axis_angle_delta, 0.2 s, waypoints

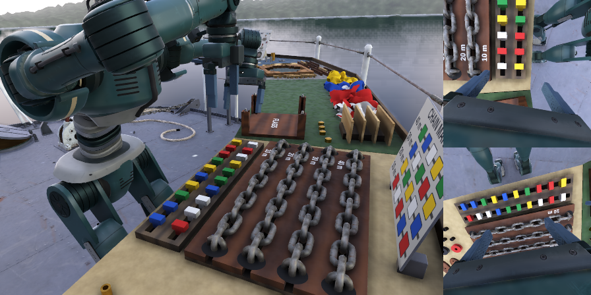R 352 15 225, 0 0 -100, 0 100 0, 110. L 307 246 126, 0 -30 -95, -98 19 -6, 110. Base. Camera 640 -607 399, -39 82 -41, 91 42 -3

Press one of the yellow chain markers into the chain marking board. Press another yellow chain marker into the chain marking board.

right position: 0.0 0.0 0.0
left position: -0.2 -1.5 -0.4; rotation: 0.35 0.34 0.87 4.6
base: 0.0 0.0 0.0
